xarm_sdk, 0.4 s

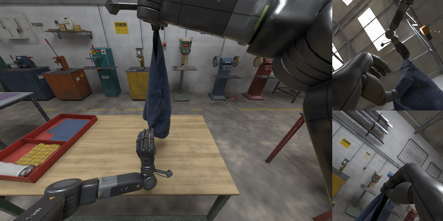R 623 38 1536, 82 0 -57, 57 0 82, 0, tips 11 50 122, 22 48 125, 2 54 128, -13 47 122, -28 49 109. L 462 64 1129, 85 -4 53, 53 -3 -85, 42, tips 15 -18 124, 21 -75 125, 4 -75 125, -12 -76 122, -28 -78 109. Base. Camera 83 0 1496, 84 -1 -54, -1 -100 0
right.set_servo_cartesian([622.8, 38.2, 1536.1, 125.1, 0.0, 90.2])
right.set_gripper_position(0)
right.move_thumb(10.8, 49.6, 122.0)
right.move_index(22.1, 48.0, 124.9)
right.move_middle(2.0, 54.2, 128.2)
right.move_ring(-12.9, 47.2, 121.7)
right.move_little(-27.6, 49.0, 109.4)
left.set_servo_cartesian([462.2, 63.8, 1129.3, -58.3, -0.3, -92.8])
left.set_gripper_position(369)
left.move_thumb(15.0, -18.4, 124.1)
left.move_index(21.0, -75.3, 125.4)
left.move_middle(4.3, -74.9, 125.3)
left.move_ring(-12.3, -75.6, 121.7)
left.move_little(-27.8, -77.8, 109.1)
base.move(0.0, 0.0, 0.0)

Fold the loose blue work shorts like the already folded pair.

right.set_servo_cartesian([622.5, 38.0, 1536.8, 125.0, 0.0, 90.2])
right.move_thumb(20.9, 84.0, 99.8)
right.move_index(18.2, 25.2, 112.9)
right.move_middle(5.2, 35.5, 118.2)
right.move_ring(-12.8, 48.0, 121.7)
right.move_little(-27.6, 48.9, 109.4)
left.set_servo_cartesian([462.1, 63.8, 1129.3, -58.3, -0.3, -92.8])
left.set_gripper_position(372)
left.move_thumb(15.1, -18.3, 124.1)
left.move_index(21.0, -75.6, 125.4)
left.move_middle(4.3, -75.3, 125.3)
left.move_ring(-12.3, -75.2, 121.6)
left.move_little(-27.7, -78.1, 109.1)
base.move(-0.1, 0.1, 0.0)
